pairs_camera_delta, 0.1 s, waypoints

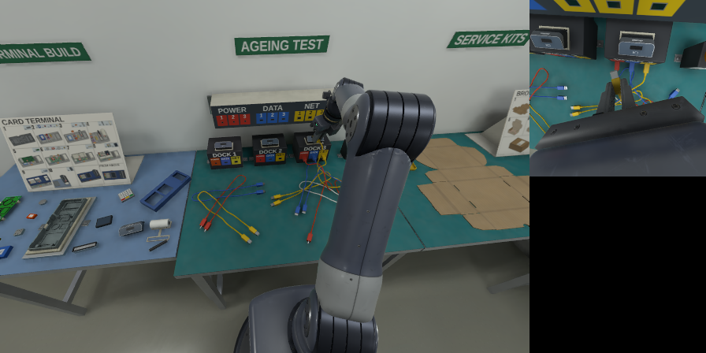R 205 -149 783, -16 42 89, 89 -34 32, 13. Base. Head -6 47. Camera 654, 0 -68 -73

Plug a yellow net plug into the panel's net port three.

position x=+35 y=-53 z=-13 rotation rx=+0.5 ry=+14.2 rz=+15.3 grip=-13 | base forward=+0 left=+0 turn_left=+0.0 | head pan=+0.5 tilt=-0.5
